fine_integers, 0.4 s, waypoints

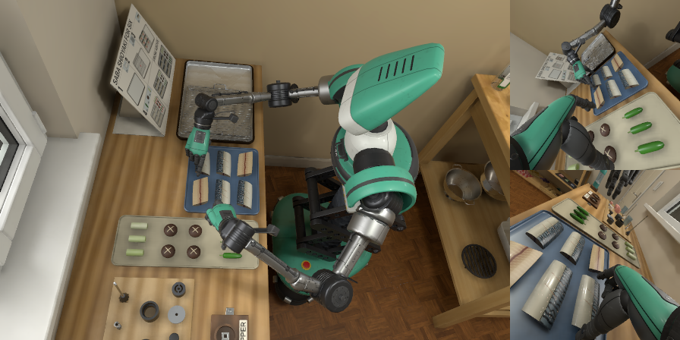R 589 -49 28, 0 0 -100, 20 98 0, 72, tips 15 -12 123, 16 105 124, 6 44 74, -10 40 66, -21 39 59. L 519 265 151, 17 -1 -99, -18 98 -4, 96, tips 15 12 123, 24 -103 125, 6 -106 125, -10 -40 66, -21 -39 59. Base. Camera 559 724 1191, -12 -53 -84, -99 3 12
58856,-4911,2760,3201,31222,-27,7186,1458,-1214,12292,1554,10548,12381,598,4396,7421,-964,4013,6585,-2120,3875,5949,51943,26465,15102,-2671,29595,-374,9600,1466,1172,12285,2380,-10339,12509,650,-10603,12498,-981,-3988,6596,-2133,-3910,5925,0,0,0

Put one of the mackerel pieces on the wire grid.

58856,-4911,1760,3197,31166,58,7237,1462,-1225,12289,1545,10603,12384,596,4395,7411,-970,4011,6551,-2066,3875,5883,51855,26427,15094,-2670,29592,-375,9600,1472,1183,12282,2398,-10588,12397,645,-10626,12473,-984,-3993,6582,-2094,-3914,5895,7,42,1
